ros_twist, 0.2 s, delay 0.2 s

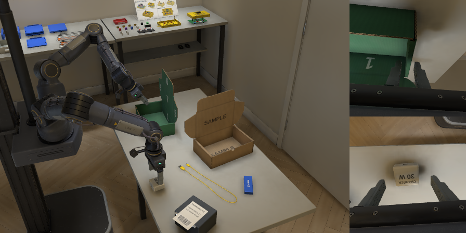R 443 -472 66, 0 0 -100, -13 99 0, 90. L 545 98 88, 58 -1 -82, 1 100 0, 24. Base. Camera 194 -1553 1085, 25 80 -55, 95 -31 -2

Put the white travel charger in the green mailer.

right_twist: {linear: {x: -0.002, y: -0.001, z: -0.051}, angular: {x: -0.03, y: 0.00, z: 0.00}}
right_gripper: {position: 0.076}
left_twist: {linear: {x: 0.000, y: 0.000, z: 0.000}, angular: {x: 0.00, y: 0.00, z: 0.00}}
left_gripper: {position: 0.024}
cmd_vel: {linear: {x: 0.000, y: 0.000}, angular: {z: 0.00}}
